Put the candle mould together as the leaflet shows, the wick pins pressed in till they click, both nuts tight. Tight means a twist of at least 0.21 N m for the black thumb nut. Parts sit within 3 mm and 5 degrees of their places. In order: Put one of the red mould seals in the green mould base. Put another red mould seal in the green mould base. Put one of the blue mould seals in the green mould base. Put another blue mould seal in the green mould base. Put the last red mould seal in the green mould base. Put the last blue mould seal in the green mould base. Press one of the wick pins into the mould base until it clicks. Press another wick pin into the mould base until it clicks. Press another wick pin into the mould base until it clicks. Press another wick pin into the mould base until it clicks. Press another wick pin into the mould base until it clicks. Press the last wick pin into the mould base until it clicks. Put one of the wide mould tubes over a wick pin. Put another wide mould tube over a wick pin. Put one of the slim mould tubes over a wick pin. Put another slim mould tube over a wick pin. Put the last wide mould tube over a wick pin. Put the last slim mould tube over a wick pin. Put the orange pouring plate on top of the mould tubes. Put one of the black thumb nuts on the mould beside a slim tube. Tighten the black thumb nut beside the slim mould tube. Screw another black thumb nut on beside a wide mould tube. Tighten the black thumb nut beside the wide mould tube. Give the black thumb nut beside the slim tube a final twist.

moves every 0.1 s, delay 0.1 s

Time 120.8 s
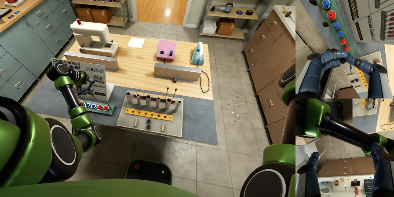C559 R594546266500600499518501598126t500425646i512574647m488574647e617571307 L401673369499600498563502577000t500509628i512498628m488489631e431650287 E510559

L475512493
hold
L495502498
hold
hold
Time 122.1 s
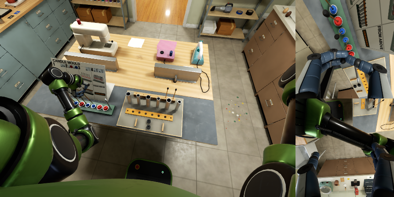C559 R594546266500600499518501598126t500425646i512574647m488574647e617571307 L393677367498600498562503579000t500509628i512498628m488489631e428650285 E510559

Lt500494498
L499500499497500500500
L499502499494500500500
L499503499494500500500
L500505499496500500500
L500506499
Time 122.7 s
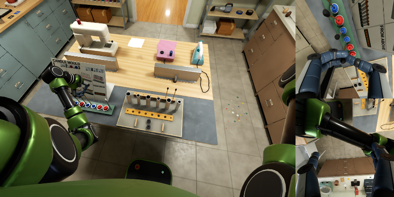C559 R594546266500600499518501598126t500425646i512574647m488574647e617571307 L393678367498600493562507578000t500509629i512498628m488489631e427649287 E510559

L500506499
L500506499
L500506499
L500507499
L500507499
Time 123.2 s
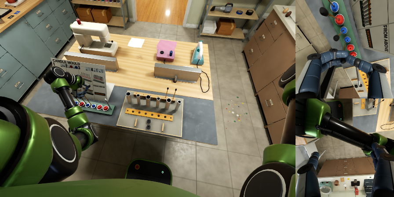C559 R594546266500600499518501598126t500425646i512574647m488574647e617571307 L393681367498600491562508578000t500509629i512498628m488489631e428649287 E510559

L500507499
L500506499
L500508498
L500510498
L500511498
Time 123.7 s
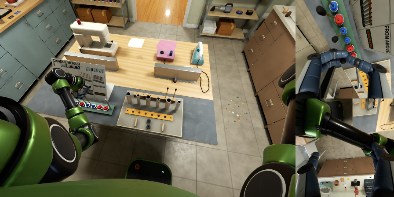C559 R594546266500600499518501598126t500425646i512574647m488574647e616571307 L393683367498600492562508578000t500508629i512498628m488489630e428649287 E510559

L500499499
hold
hold
hold
hold
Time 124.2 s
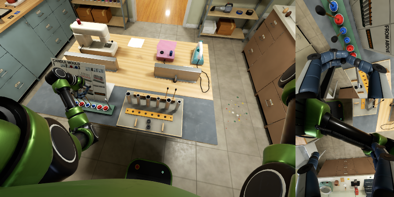C559 R594546267500600499518501598126t500425646i512574647m488574647e616571307 L393683367498600491562508578000t500509629i512498628m488489629e428649287 E510559

L500500497
L500495497
L500485497
L500479499500500501500
L500483499
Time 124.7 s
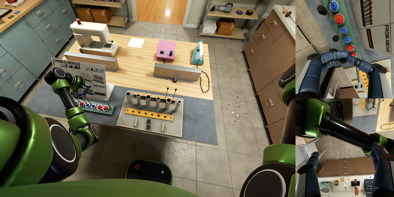C559 R594546266500600499518501598126t500425646i512574647m488574647e617571307 L393681367498600491562508578000t500509630i512499628m488489630e428649287 E510559

L500491499
hold
hold
Lt500493495
L500500499501500500500
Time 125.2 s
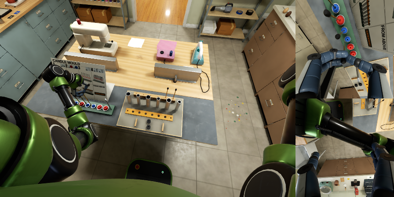C559 R594546266500600499518501598126t500425646i512574647m488574647e617571307 L393677366497600491562509578000t500509630i512499628m488489630e427648288 E510559

L500499499505500500500
L500499499510500500500
L500499499510500500500
hold
hold
